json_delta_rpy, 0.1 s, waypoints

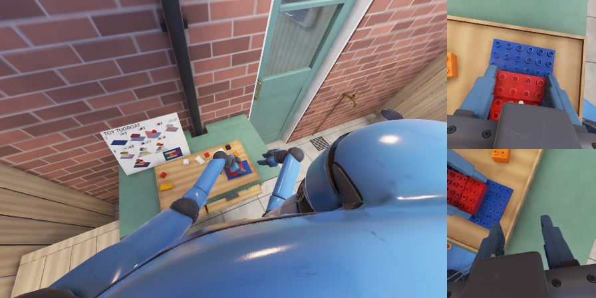R 409 -396 123, 50 29 -82, 50 -87 0, 50. L 438 -276 61, -3 -59 -81, -100 5 0, 62. Base. Camera 95 -26 897, 51 -20 -84, -37 -93 0

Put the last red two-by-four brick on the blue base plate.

{"right": {"position": {"x": -0.3, "y": -0.2, "z": 0.3}, "rotation": {"roll": -0.1, "pitch": 0.1, "yaw": -0.2}}, "left": {"position": {"x": 0.6, "y": 0.4, "z": -8.1}, "grip": 0.56}, "base": {"forward": -0.1, "left": -0.3, "turn_left": 0.0}}
